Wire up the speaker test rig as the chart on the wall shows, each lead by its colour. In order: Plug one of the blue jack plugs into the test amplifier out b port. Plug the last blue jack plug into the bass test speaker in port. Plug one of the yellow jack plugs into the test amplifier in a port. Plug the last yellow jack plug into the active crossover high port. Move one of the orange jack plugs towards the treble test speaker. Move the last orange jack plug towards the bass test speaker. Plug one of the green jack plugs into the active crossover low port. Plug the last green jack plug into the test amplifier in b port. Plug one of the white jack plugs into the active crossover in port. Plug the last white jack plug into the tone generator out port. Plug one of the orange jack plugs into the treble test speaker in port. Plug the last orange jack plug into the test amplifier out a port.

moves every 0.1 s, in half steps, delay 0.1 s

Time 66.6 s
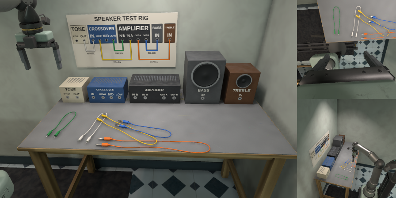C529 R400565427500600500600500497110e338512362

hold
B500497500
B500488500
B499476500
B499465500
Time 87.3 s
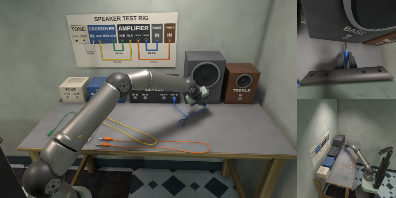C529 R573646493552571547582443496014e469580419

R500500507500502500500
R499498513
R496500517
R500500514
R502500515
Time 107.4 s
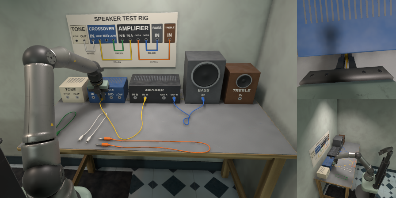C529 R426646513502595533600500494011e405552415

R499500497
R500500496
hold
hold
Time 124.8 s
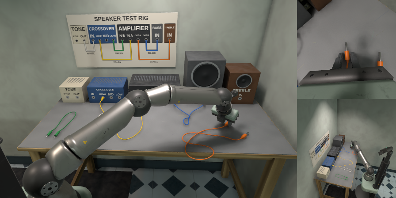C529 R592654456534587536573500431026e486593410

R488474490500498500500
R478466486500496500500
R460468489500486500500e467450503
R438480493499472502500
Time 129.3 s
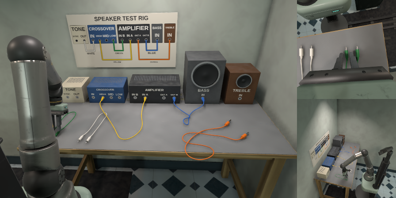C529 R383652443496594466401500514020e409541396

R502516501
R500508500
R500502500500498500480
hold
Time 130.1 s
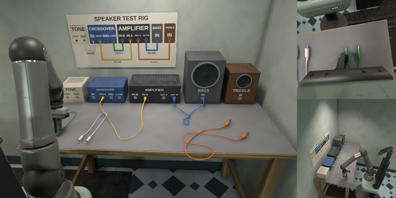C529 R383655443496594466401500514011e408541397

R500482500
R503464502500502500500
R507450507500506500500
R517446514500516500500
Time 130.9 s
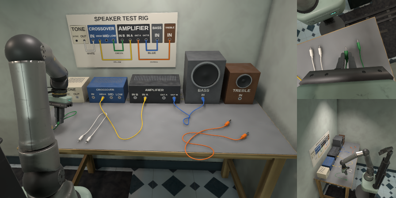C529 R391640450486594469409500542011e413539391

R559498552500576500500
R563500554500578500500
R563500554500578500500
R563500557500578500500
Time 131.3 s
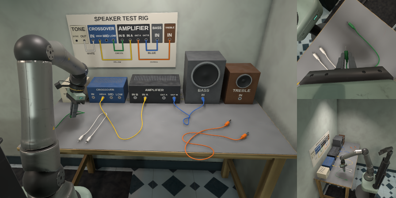C529 R404639461471594482447500585011e417540394

R563502557501578498500
R564500555501578498500
R566498556500578500500
R566500556500578500500
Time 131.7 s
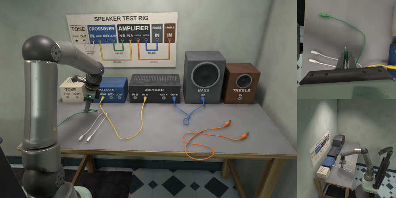C529 R418639474466594501505501600011e421541396

R569502556501578498500
R570500554501580498500e498506515
R570500554500580500500e494508517
R567502552501578498500
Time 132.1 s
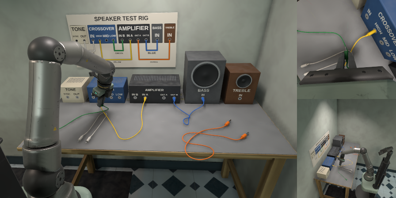C529 R434639486473594520561501579011e421543400

R566504549501578498500
R555510540501578498500
R543520530500576500500
R527524524500566500500
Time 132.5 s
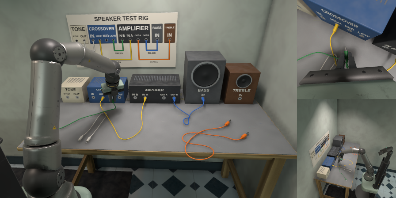C529 R447641496489594532595500531011e418545405

R517526522501552498500
R508520524501536498500
R504512527500522500500
R502506523500510500500
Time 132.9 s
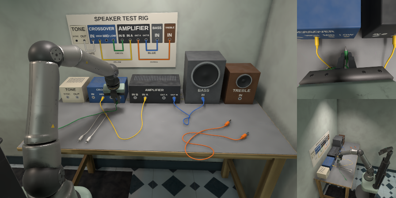C529 R450646502501594534600500497011e414549410

R500502514
hold
hold
hold
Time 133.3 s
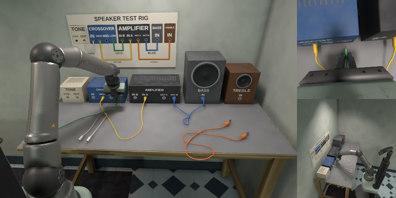C529 R450646504502594534600500494011e414550412

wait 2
R500500507
R502498515
R501500517
R500500514
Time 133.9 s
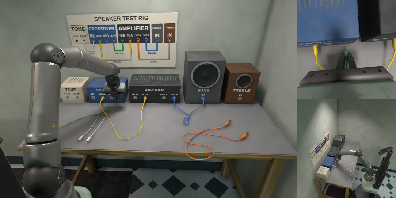C529 R450646506502594534600500494011e414551414

R502500515
R502500515
R501500517
R500498522
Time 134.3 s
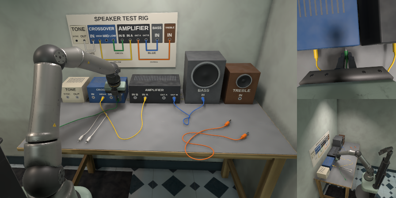C529 R450646509502594534600500494011e414553416

R502498523
R500500522
R502500520
hold
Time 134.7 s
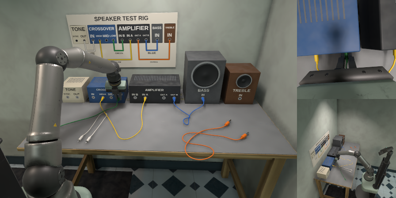C529 R451646512502595533600500494011e414554418

R500498504
R501498498e492494495
R499498497e492496497
hold
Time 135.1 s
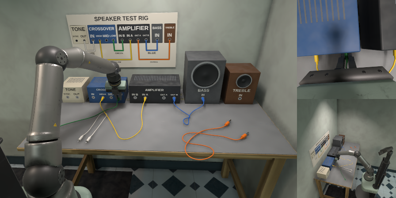C529 R451646512502594534600500494011e413554417

R499498497
hold
R499498497500500500512
hold
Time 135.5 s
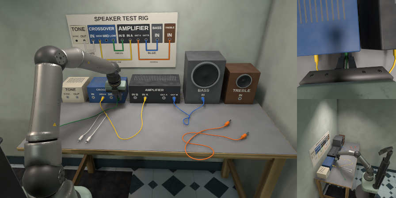C529 R451646511502594534600500494023e413554417

hold
hold
hold
R499492497
R500484493
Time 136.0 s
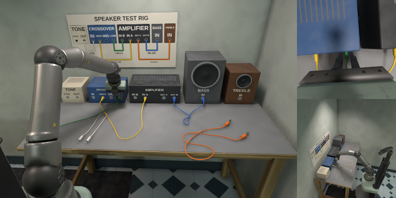C529 R451645511502594534600500494023e413553417

R499472487500498500500
R494464484500494500500
R481468478500482500500
R466480471500468500500
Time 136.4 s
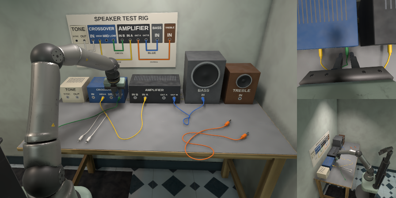C529 R448639507500594535600500501023e413549411

R450490463500452500500
R435496456500438500500
R427500451497428501500
R423500446497424501500
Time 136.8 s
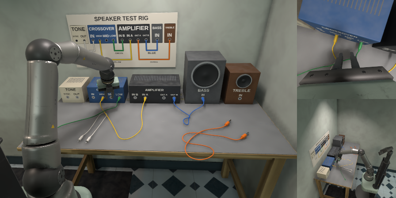C529 R435638498485594531590500544023e416544403

R421500445500422500500
R421500445500422500497
R422500443499422502500
R423500442499422502500
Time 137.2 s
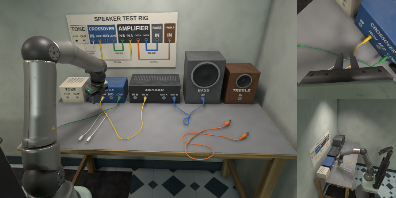C529 R418638486471594517550500587020e417541397

R425500443500422500500
R425502443500422500500
R425504443499422502500e482498495
R428508442497424501500
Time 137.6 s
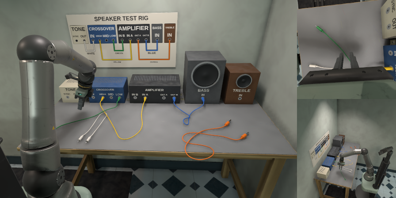C529 R402638473466594498492500600020e415540395

R428512442498422499500
R432512443500422500500
R431514444500424500500
R433516445499426502500
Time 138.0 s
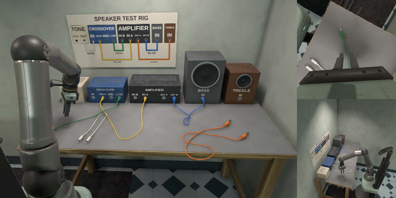C529 R386641460474594479438500578020e411540395

R440514452499434502500
R454510461500446500500
R467506474500462500500
R481504485500478500500
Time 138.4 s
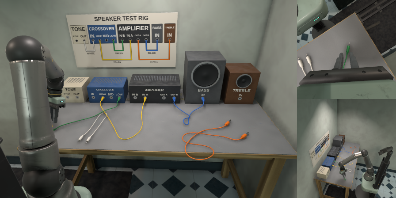C529 R376643451484594470411500546020e408540395

R493502493500490500500
hold
hold
hold
R500500500500508500500
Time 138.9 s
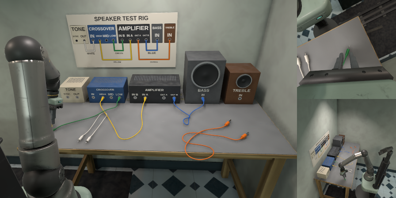C529 R375643450486594469409500542020e407541395

R498500499500516500500
R497506498500530500500
R495514497500540500500
R496524495500540500500
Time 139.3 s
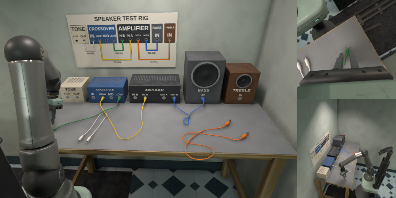C529 R374644450481594472418500557020e408540394

R498532496500534500500
R498538499500522500500
R498536499500510500500
R498526499
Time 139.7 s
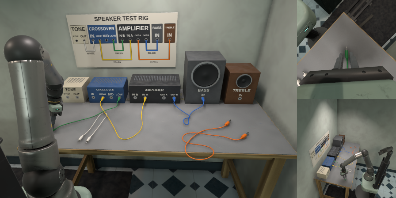C529 R373652449475594476432500573020e408541395

R500516500
hold
R500502500500500500480
hold
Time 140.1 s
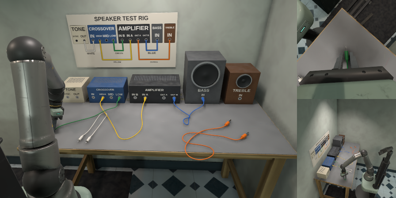C529 R373655449475594477432500573019e408541397

hold
hold
hold
R500492500
R500480500
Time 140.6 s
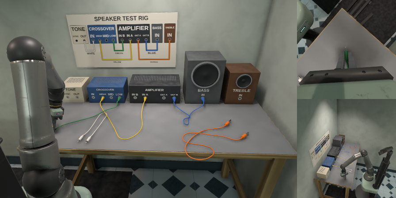C529 R373654449475594477432500573010e408541396

R506462502500502500500
R516448508500506500500
R538444519500516500500
R562452530500530500500
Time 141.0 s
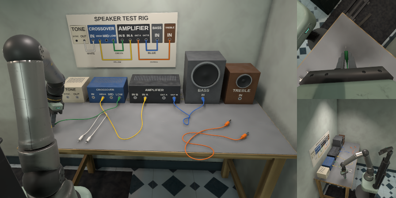C529 R378644451474594479437500577010e410538390

R587468542500548500500
R604482552500560500500
R615494557500568500500
R620500558500574500500
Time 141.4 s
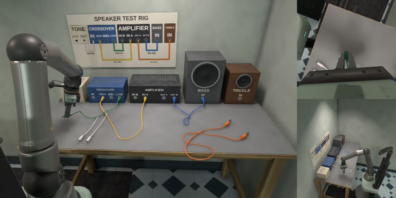C529 R399639462467594491475500597010e415538389

R622500559500576500500
R623500560500574500500
R623502560501574498500e518512528
R623502560501574498500
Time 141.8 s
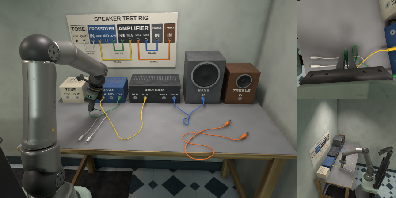C529 R427639475467594511532501595010e421540394

R622500559501574498500
R626500559500574500500
R624502558500574500500
R619504555501576498500
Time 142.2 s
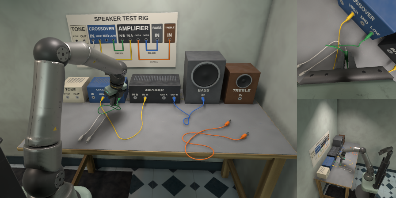C529 R454639488478594526578501563010e426545403

R600510545501574498500
R579518536501572498500
R551524528501564498500
R528526523501552498500e476518530
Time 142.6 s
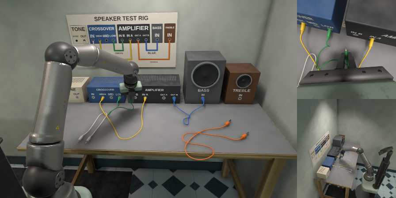C529 R472643497495594534599501514010e427549410

R513522525500538500500
R503514528500522500500
R502506523498510499500
R499502516
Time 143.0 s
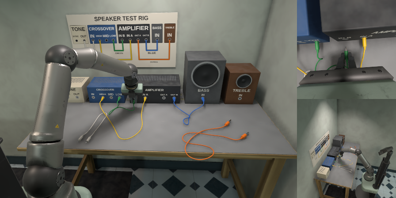C529 R474646502502594534600500494010e423553416

hold
R499500502
hold
hold
R502500508
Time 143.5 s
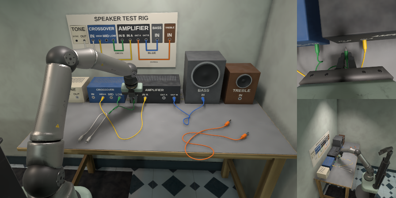C529 R474646503502594534600500494010e423554417

R502498515
R501500517
R500500514
R500500514
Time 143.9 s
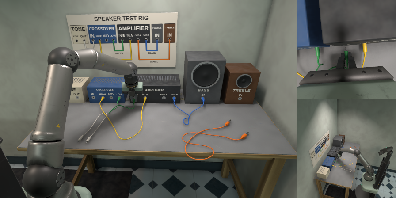C529 R474646506502594533600500494010e424556419

R502498515
R503500518
R500500522503500499500
R500500522
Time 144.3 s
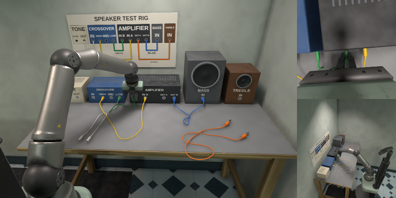C529 R474646509502594533600500494010e424558421

R500500522
R502500520
hold
R500500504
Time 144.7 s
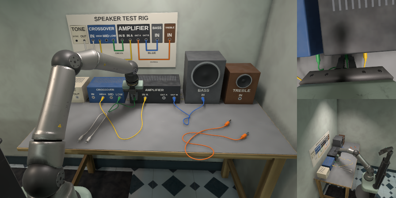C529 R474646510502595532600500494010e424559422

R498500499
R499500497
hold
hold
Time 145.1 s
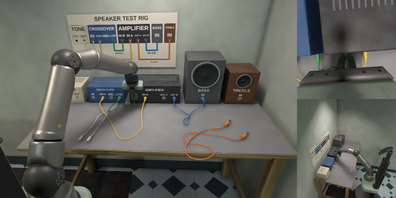C529 R474646510502594534600500494010e424558421

hold
hold
hold
hold
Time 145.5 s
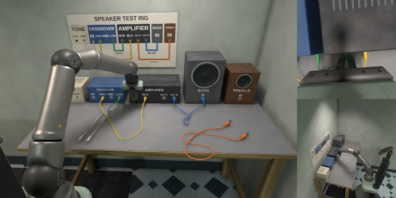C529 R474646510502594535600500494010e424558421

hold
hold
hold
R499500497500500500512
hold
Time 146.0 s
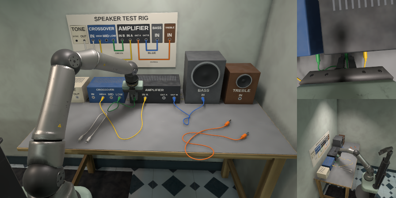C529 R474646510502594535600500494023e424558421

hold
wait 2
R499494497
R500488496
R499476490500498500500
